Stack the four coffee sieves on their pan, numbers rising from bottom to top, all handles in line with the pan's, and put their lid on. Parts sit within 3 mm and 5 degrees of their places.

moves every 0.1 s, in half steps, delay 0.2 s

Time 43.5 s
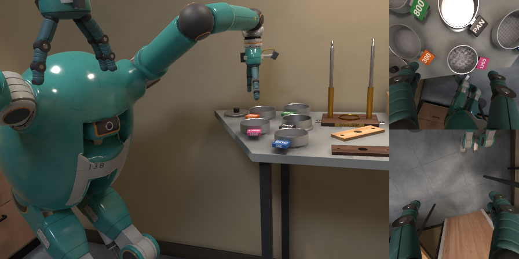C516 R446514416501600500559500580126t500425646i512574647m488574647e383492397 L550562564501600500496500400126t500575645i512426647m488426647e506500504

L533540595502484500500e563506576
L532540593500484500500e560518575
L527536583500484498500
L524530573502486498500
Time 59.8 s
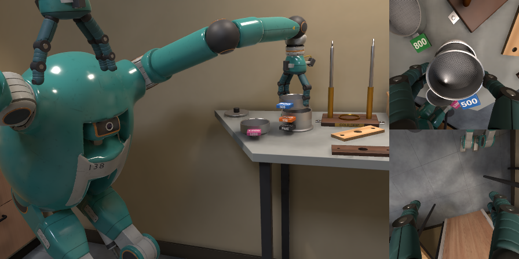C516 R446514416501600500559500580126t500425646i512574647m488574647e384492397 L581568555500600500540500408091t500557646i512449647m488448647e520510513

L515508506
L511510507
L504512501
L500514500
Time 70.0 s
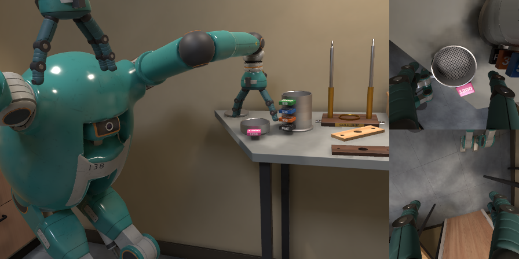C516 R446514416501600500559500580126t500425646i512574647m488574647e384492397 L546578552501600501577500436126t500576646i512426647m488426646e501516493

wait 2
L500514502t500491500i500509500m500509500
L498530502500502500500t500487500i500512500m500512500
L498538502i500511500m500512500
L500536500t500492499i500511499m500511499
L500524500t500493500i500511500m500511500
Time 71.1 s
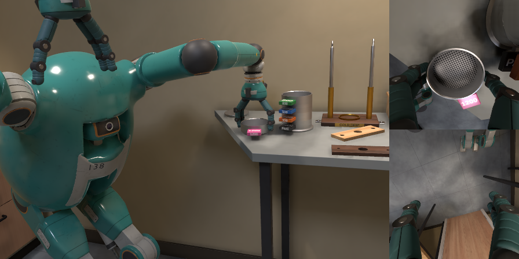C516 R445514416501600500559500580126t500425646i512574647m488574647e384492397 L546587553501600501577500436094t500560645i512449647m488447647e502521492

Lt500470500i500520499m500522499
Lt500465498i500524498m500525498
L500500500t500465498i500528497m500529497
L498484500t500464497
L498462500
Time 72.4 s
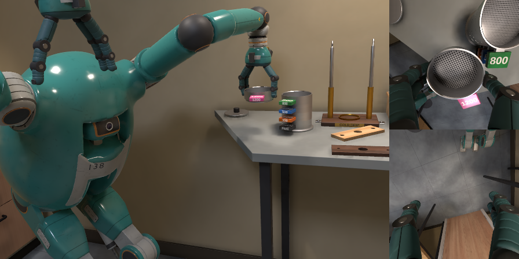C516 R446514416501600500559500580126t500425646i512574647m488574647e383492397 L554555553500600501569501428091t500557646i512449647m488449647e503503499

L584484507500532500500
L584492507500532500500
L575500506500528498500
L561508504498522498500
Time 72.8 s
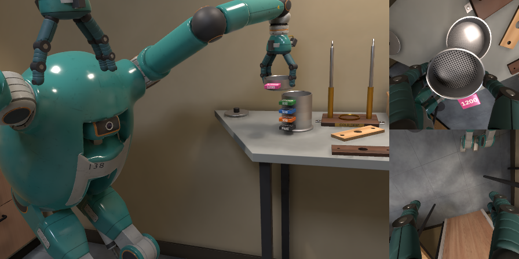C516 R446514416501600500559500580126t500425646i512574647m488574647e383492397 L572550554500600501550501413091t500557646i512449647m488449647e513501510

L535512503498514498500
L512512502
L502510500
L500510498
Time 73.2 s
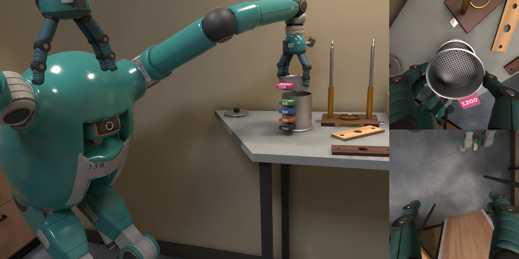C516 R446514416501600500559500580126t500425646i512574647m488574647e383492397 L581553555500600500540500408091t500557646i512449647m488449647e518503516

hold
L500502500
hold
hold
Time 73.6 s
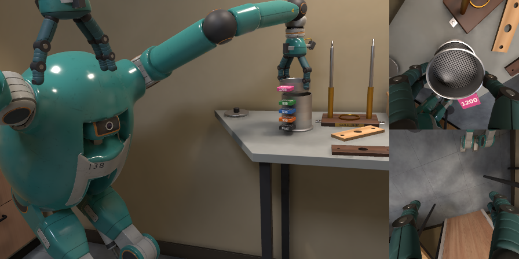C516 R446514416501600500559500580126t500425646i512574647m488574647e383492397 L581554555501600500540500408091t500557646i512449647m488449647e518503516

hold
L506502503
L511506507
L509510507
L504512503
L500514500
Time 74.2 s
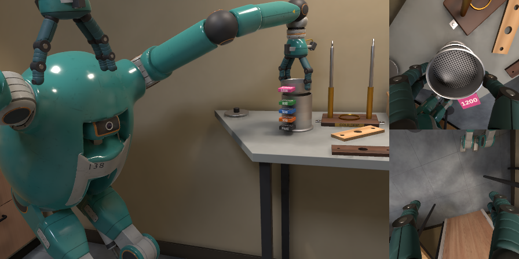C516 R446514416501600500559500580126t500425646i512574647m488574647e383492397 L583556556501600500540500408091t500557646i512449647m488449647e520504517

L498514498
L500512500
L500508500
L500504500
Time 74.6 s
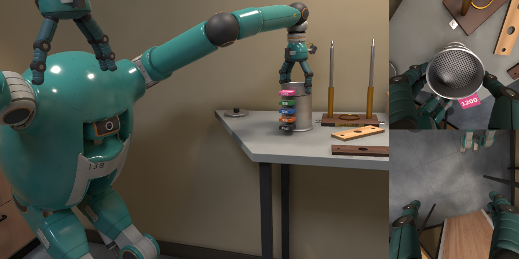C516 R446514416501600500559500580126t500425646i512574647m488574647e383492397 L583558556501600500540500408091t500557646i512449647m488449647e520506516

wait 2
L500502500t500482501i500515500m500515500
L500500500t500501500i500500501m500500501
Lt500501500i500499500m500499500
L500500500t500502500i500498500m500498500
Lt500503500i500497500m500497500
L500496500t500506500i500492500m500492500
L500484500t500507500i500489500m500490500
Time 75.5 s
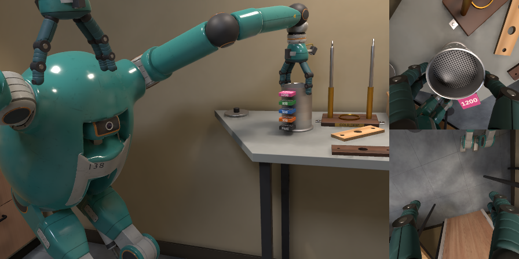C516 R446514416501600500559500580126t500425646i512574647m488574647e383492397 L583559556501600500540500408098t500561646i512446647m488445647e520506516

L500470500t500504500
L500466500t500501500
L500468500t500499500
L500480500
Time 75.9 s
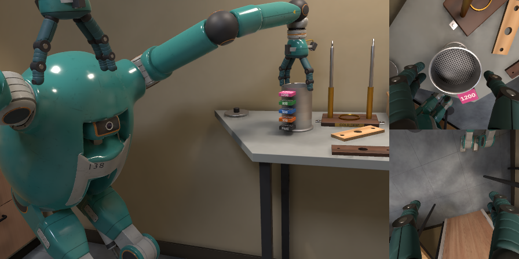C516 R446514416501600500559500580126t500425646i512574647m488574647e383492397 L583554556501600500540500408114t500567646i512436647m488436647e520504517

hold
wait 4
L500502500
hold
hold
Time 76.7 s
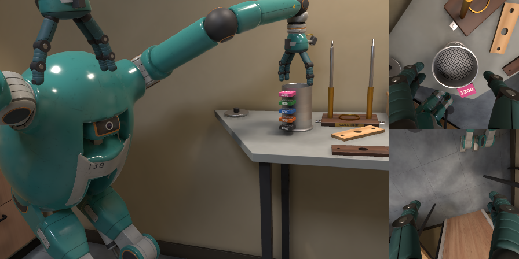C516 R446514416501600500559500580126t500425646i512574647m488574647e383492397 L583551556501600500540500408113t500566645i512435647m488436647e519502518

hold
L488492514t500491500i500507499m500507499
L476486529t500487500i500511499m500510499
L460480550i500511500m500511500
L448480567t500493500i500512500m500512500
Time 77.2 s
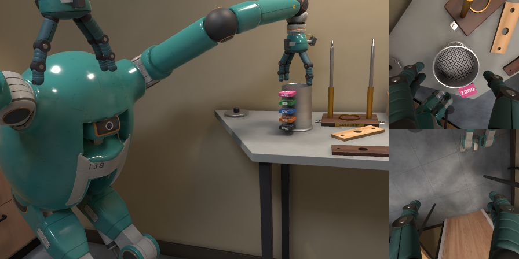C516 R446514416501600500559500580126t500425646i512574647m488574647e383492397 L582551557501600500540500408109t500564646i512437647m488438647e519502518

L442494576t500496500i500512500m500512500
L438508579t500496500i500512500m500512500
L438522577t500494500i500512500m500512500
L441534574t500492500i500505500m500505500
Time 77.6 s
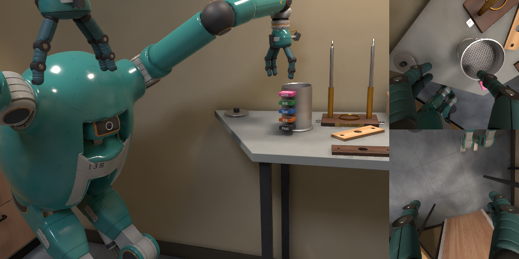C516 R446514416501600500559500580126t500425646i512574647m488574647e383492397 L570548573501600500540500408080t500552646i512454647m488454647e518496521

L443544572t500491500i500505500m500505500
L445548572t500491500e512494531
L447554570t500499500i500504500m500504500e515496536
L448558567t500489498i500511498m500511498e519504540
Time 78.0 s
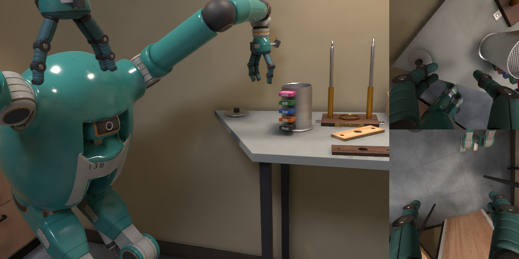C516 R446514416501600500559500580126t500425646i512574647m488574647e383492397 L557556590501600500540500408063t500543646i512462647m488463647e520495526

L448560567t500498500i500502500m500502500e524510545
L450560565500502500500t500488498i500506499m500506499
L455556558t500501501i500495501m500495501
L462550547
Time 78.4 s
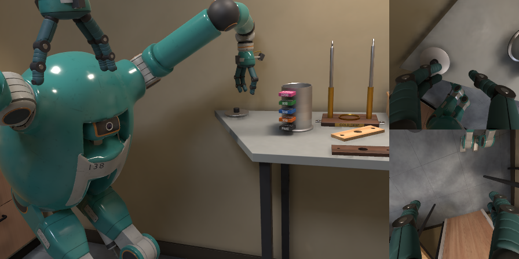C516 R446514416501600500559500580126t500425646i512574647m488574647e383492397 L545569605500600500540500408050t500536645i512469646m488469646e525496537

L476536529
L490522513
L499510504
hold
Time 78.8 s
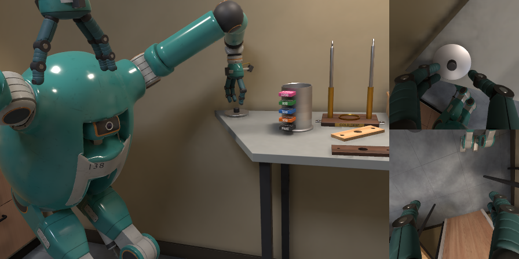C516 R446514416501600500559500580126t500425646i512574647m488574647e383492397 L538579614500600500539500408054t500536646i512465647m488465647e527498544

hold
hold
hold
L502512498t500491500i500509500m500509500
L502524498t500488500i500512500m500512500
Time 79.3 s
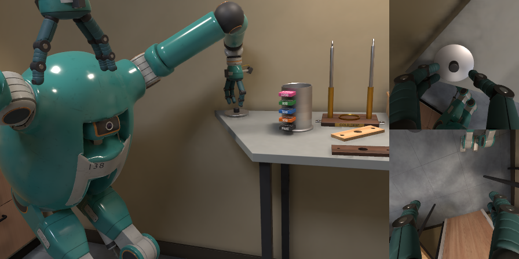C516 R446514416501600500559500580126t500425646i512574647m488574647e383492397 L538579614500600500539500408054t500536646i512465647m488465647e528498544

L502528500t500487500i500512500m500512500
L500526502t500487500i500512500m500513500
L500520500t500487500i500512500m500513500
L500512500t500497499i500502499m500502499
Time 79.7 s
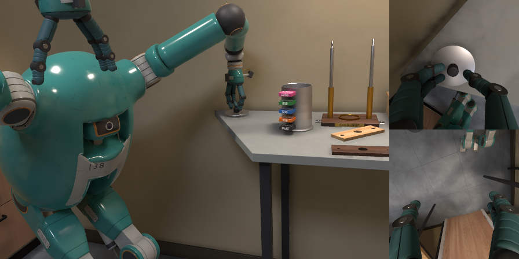C516 R446514416501600500559500580126t500425646i512574647m488574647e383492397 L538585614500600500539500408027t500522646i512478647m488478647e529500545

Lt500491496i500507497m500507497
Lt500484492i500512495m500512495
Lt500479490i500516494m500516494
Lt500481491
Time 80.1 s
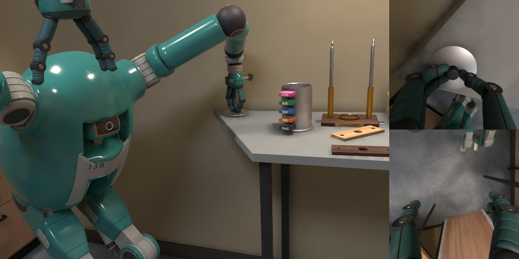C516 R446514416501600500559500580126t500425646i512574647m488574647e383492397 L538587614500600500539500408014t500515644i512484646m488484646e529500546

hold
L502496498
L505482493
L510462485
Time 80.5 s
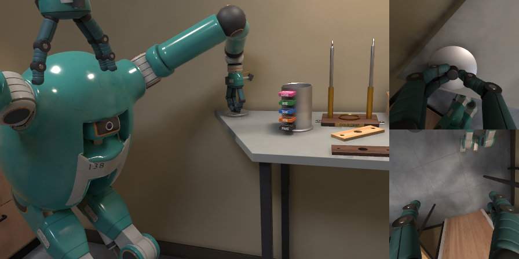C516 R446514416501600500559500580126t500425646i512574647m488574647e383492397 L538586614500600500539500408013t500515644i512484646m488485646e529500545

L519440473
L524424467500498500500
L531418458
L534420453500500500500
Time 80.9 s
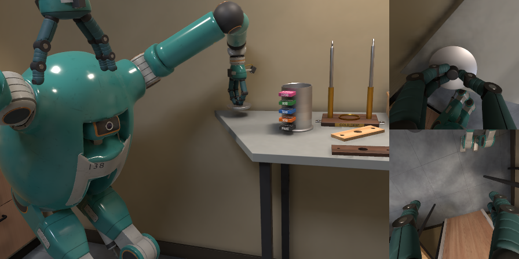C516 R446514416501600500559500580126t500425646i512574647m488574647e383492397 L542574609501600501540500408013t500515644i512484646m488485646e526497539

L539424446
L543430442
L546438437
L550448433
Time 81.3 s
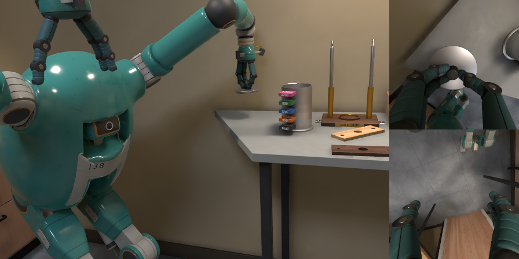C516 R446514416501600500559500580126t500425646i512574647m488574647e383492397 L549559599501600501540500408013t500515644i512484646m488485646e521494531

L553458426
L554466424
L556472424500500500500
L558478422
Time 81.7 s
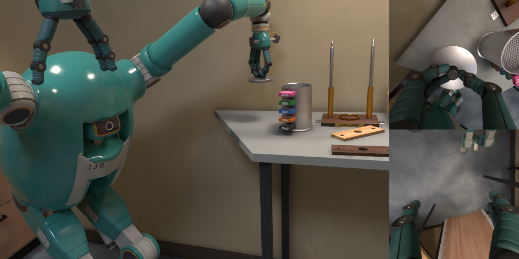C516 R446514416501600500559500580126t500425646i512574647m488574647e383492397 L562547581501600501540500408013t500515644i512484646m488485646e516494522

L558486420500500500500
L558492422
L553498428
L544504440
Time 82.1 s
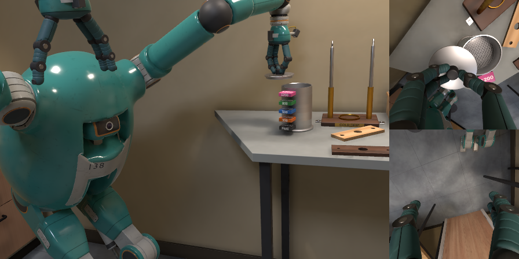C516 R446514416501600500559500580126t500425646i512574647m488574647e383492397 L573544565500600501540501408013t500515644i512484646m488485646e516496519

L527508462
L512508486
L504510497
L500510500
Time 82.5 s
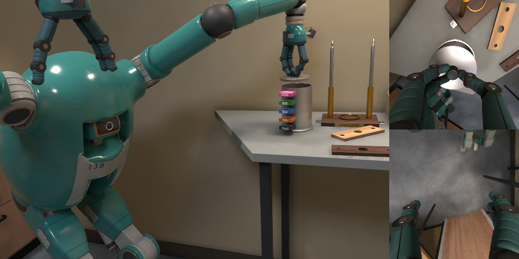C516 R446514416501600500559500580126t500425646i512574647m488574647e383492397 L581545554500600501540501408013t500515644i512484646m488485646e518500517

L498506500
hold
hold
hold
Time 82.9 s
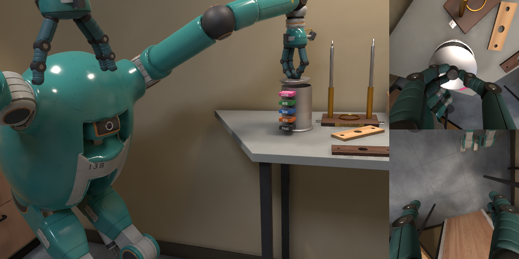C516 R446514416501600500559500580126t500425646i512574647m488574647e383492397 L581547554501600501540500408013t500515644i512484646m488485646e518501517

L506504503
L513508504
L510512503
L504512501
L500514500
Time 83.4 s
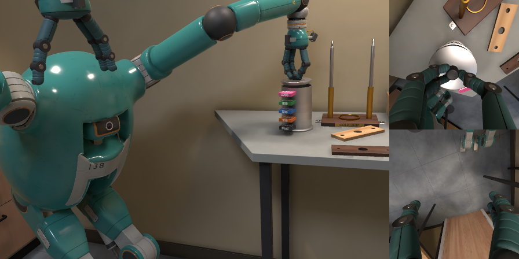C516 R446514416501600500559500580126t500425646i512574647m488574647e383492397 L583548554501600500540500408013t500515644i512484646m488485646e519502518

L500516500
L500514500
L500510500
hold
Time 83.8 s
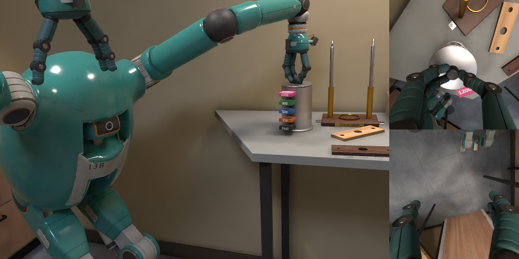C516 R446514416501600500559500580126t500425646i512574647m488574647e383492397 L583551554501600501540500408013t500515644i512484646m488485646e519503517

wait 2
Lt500491497i500508498m500507498
L500502500t500501500i500501500m500501500
Lt500501500i500499500m500499500
L500502500t500502500i500497500m500497500
Lt500503500i500496500m500496500
L500498498t500509500i500491500m500491500
L496484501t500520500i500483500m500483500
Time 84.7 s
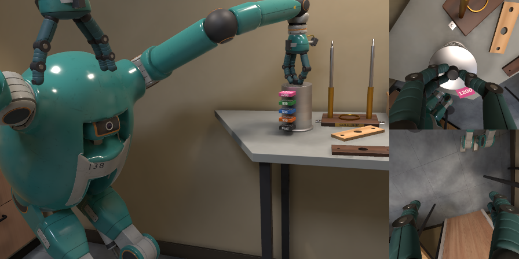C516 R446514416501600500559500580126t500425646i512574647m488574647e383492397 L583552554501600501540500408019t500517644i512481646m488482646e519503517

L488466504t500526500i500477500m500477500
L459456510t500527501i500474501m500474501
L427452516t500526500i500473500m500473500
L410456520t500526500i500472500m500473500
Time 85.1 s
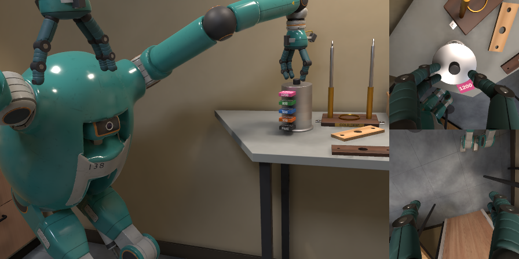C516 R446514416501600500559500580126t500425646i512574647m488574647e383492397 L579546556501600501540500408068t500544645i512458647m488459647e517499516

L404462523t500521500i500480500m500476499
L408472522i500487500
L420482519i500493499m500492499
L449496513t500505499
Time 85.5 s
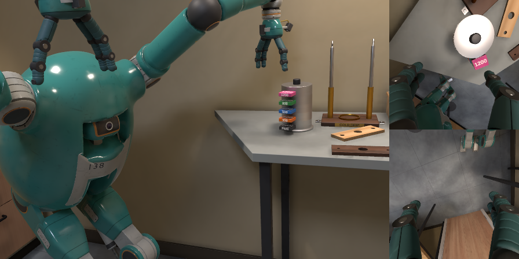C516 R446514416501600500559500580126t500425646i512574647m488574647e383492397 L561538560501600501540500408122t500570646i512431647m488431647e508494511

L478506505t500503500i500498500
hold
L500504500
hold
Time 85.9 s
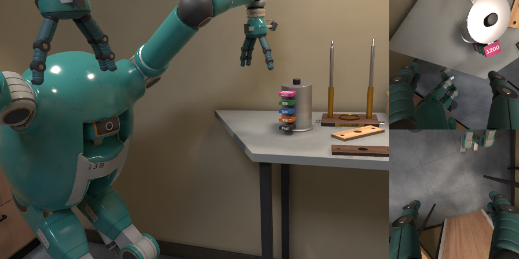C516 R446514416501600500559500580126t500425646i512574647m488574647e383492397 L552537562501600501540501408126t500576645i512425647m488426646e502491507

L500500500
hold
hold
hold
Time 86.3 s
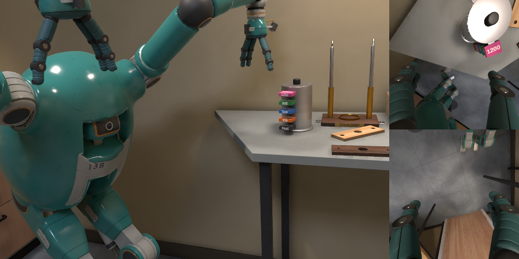C516 R446514416501600500559500580126t500425646i512574647m488574647e383492397 L552537562501600501540501408126t500576646i512426647m488426646e503491507

hold
hold
hold
hold
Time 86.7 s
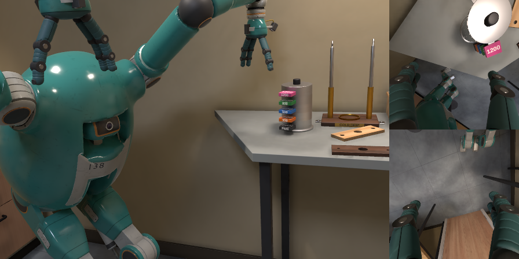C516 R446514416501600500559500580126t500425646i512574647m488574647e383492397 L552537562501600501540501408126t500576646i512426647m488426646e503491507

hold
hold
hold
hold
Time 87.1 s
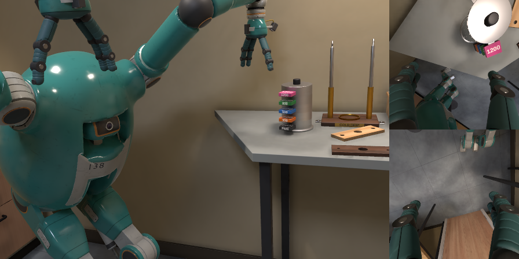C516 R446514416501600500559500580126t500425646i512574647m488574647e383492397 L552537562501600501540501408126t500576646i512426647m488426646e503491507

done
